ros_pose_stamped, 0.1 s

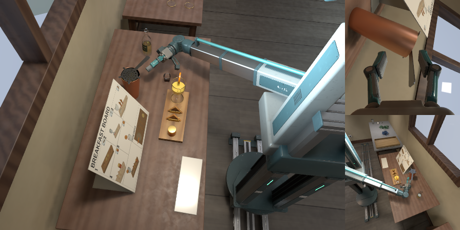R 304 765 960, -81 59 -1, -29 -38 88, 60. Base. Camera -611 608 2046, 51 1 -86, 10 -99 4
pose: {position: {x: 0.3035, y: 0.7655, z: 0.9603}, orientation: {x: 0.467, y: -0.535, z: -0.687, w: 0.153}}
gripper: {position: 0.0597}
base: {forward: 0.0000, left: 0.0000, turn_left: 0.000}

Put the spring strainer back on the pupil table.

pose: {position: {x: 0.3093, y: 0.7739, z: 0.9673}, orientation: {x: 0.547, y: -0.427, z: -0.719, w: 0.039}}
base: {forward: -0.0001, left: 0.0000, turn_left: 0.000}
